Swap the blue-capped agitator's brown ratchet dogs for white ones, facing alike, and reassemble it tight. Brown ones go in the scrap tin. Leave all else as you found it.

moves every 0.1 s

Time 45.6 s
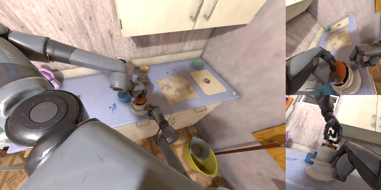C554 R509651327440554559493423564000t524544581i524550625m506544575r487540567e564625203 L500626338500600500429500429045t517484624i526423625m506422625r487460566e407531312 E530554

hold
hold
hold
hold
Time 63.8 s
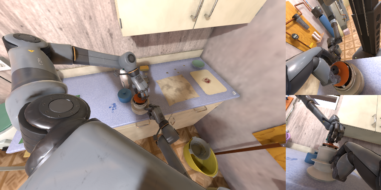C554 R509650327440554559493423564000t524544581i524550625m506544575r487540567e565625202 L500624340501600500439500579046t517485623i526423625m506423624r487459564e416546325 E530554

L500500501500555501500t500499500e539512527
L500500501500555501500
L500501501500556501500
L499501501501556501500
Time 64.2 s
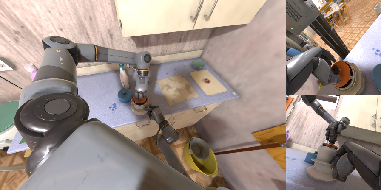C554 R509651327440554559493423564000t524544581i524550625m506544575r487540567e564625203 L500625340501600499507501600045t517484623i526422625m506423624r487460567e432551335 E530554

L499500501501555500500
Re500501500 L499500501501556500500e527494509
L500501502501556501500
L500500502501556501500
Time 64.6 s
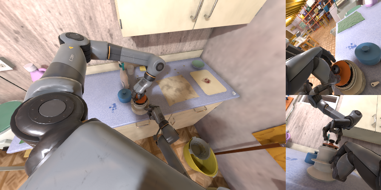C554 R509651327440554559493423564000t524544581i524550625m506544575r487540567e564625203 L500625340501600499585500553045t517484623i526422625m506423624r487460567e443549339 E530554

L501500501501556500500e512481502
L500500501501555500500e509474500
L500500501500555500500
L501500501500555500500
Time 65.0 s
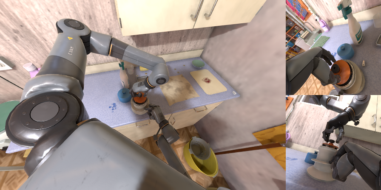C554 R509649327440554559493423564000t524544581i524550625m506544575r487540567e565625203 L500624340500600500598500483045t517484623i526422625m506423624r487460567e446540339 E530554

L500500501500555500500
L500500501500555500500
L501500500500555499500
L501500500500555499500
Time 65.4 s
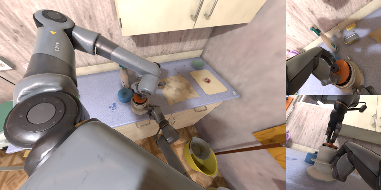C554 R509650327440554559493423564000t524544581i524550625m506544575r487540567e565625203 L500624341500600500544500410045t517484623i526422625m506423624r487460567e435534334 E530554

L500500500500555500500
L500500500499555499500
L500500499499552499500
L500500500500547499500
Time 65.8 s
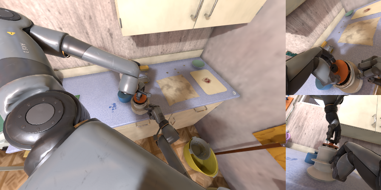C554 R510650328440554559493423564000t524544581i524550625m506544575r487540567e565625203 L500624340499600500465499406045t517484623i526422625m506423624r487460567e415530320 E530554

L500500501500542499500
L500499502500526498500
hold
hold
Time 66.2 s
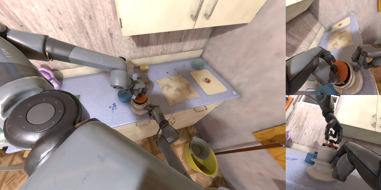C554 R510650327440554559493423564000t524544581i524550625m506544575r487540567e565625203 L500624340500600501431501428045t517484623i526422625m506423624r487460567e407530312 E530554

L501501502499500500500
hold
Ri500495497
hold
hold
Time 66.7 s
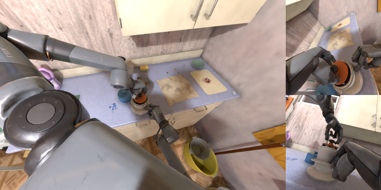C554 R510650327440554559493423564000t524544581i524550625m506544575r487540567e565625203 L500624340500600500430500428045t517484623i526422625m506423624r487460567e407530312 E530554

Lt500495500i500505500m500505500
hold
hold
Lt500496500i500505500m500505500
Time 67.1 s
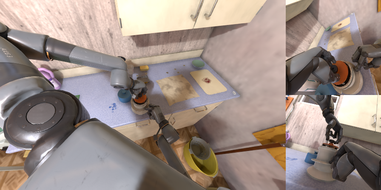C554 R510650327440554559493423564000t524544581i524550625m506544575r487540567e565625203 L500624340500600500430500428036t517480623i526427625m506428624r487460567e407530312 E530554

Li500505500m500505500
Lt500497500
Lt500496500i500505500m500505500
Li500505500m500505500
